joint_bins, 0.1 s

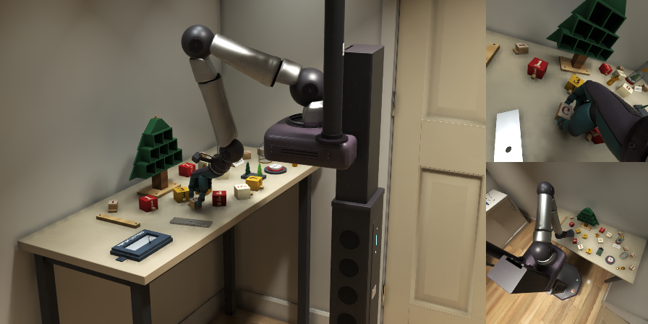R joints -21 67 -5 127 25 -53 36, 431 50 37, 19 17 -97, 84 -54 7, 16, tips 15 25 124, 15 68 125, 6 44 70, -10 40 62, -21 40 56. Torso joints 814. Base. Camera -609 1922 863, 40 -86 -31, -91 -42 -1

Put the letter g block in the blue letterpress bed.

122 121 125 133 124 126 120 5 128 128 128 128 128 128 128 128 127 128 128 127 127 128 127 128 128 128 128
